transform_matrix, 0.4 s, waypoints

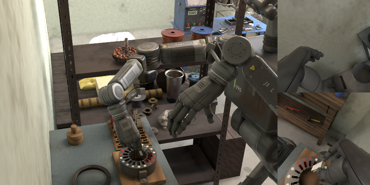R 465 -61 143, -31 -16 -94, 1 98 -17, 5, tips 15 33 124, 16 60 125, 7 45 63, -10 42 56, -22 42 51. L 424 240 431, 0 0 -100, -100 0 0, 96, tips 15 12 123, 21 -106 124, 4 -106 125, -13 -107 122, -28 -104 102. Camera 806 901 964, -29 -81 -50, -94 34 0
right matrix: -0.952 0.007 -0.306 0.465 0.060 0.985 -0.163 -0.061 0.300 -0.174 -0.938 0.143; gripper: 0.005; thumb: 0.015 0.033 0.124; index: 0.016 0.060 0.125; middle: 0.007 0.045 0.063; ring: -0.010 0.042 0.056; little: -0.022 0.042 0.051
left matrix: 0.001 -1.000 -0.001 0.424 -1.000 -0.001 0.001 0.240 -0.001 0.001 -1.000 0.431; gripper: 0.096; thumb: 0.015 0.012 0.123; index: 0.021 -0.106 0.124; middle: 0.004 -0.106 0.125; ring: -0.013 -0.107 0.122; little: -0.028 -0.104 0.102

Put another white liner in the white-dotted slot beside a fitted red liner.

right matrix: -0.945 -0.135 -0.297 0.465 -0.069 0.973 -0.222 -0.039 0.318 -0.189 -0.929 0.127; gripper: 0.000; thumb: 0.016 0.041 0.121; index: 0.017 0.052 0.123; ring: -0.010 0.042 0.057; little: -0.021 0.042 0.051
left matrix: 0.000 -1.000 -0.001 0.424 -1.000 0.000 0.000 0.240 0.000 0.001 -1.000 0.431
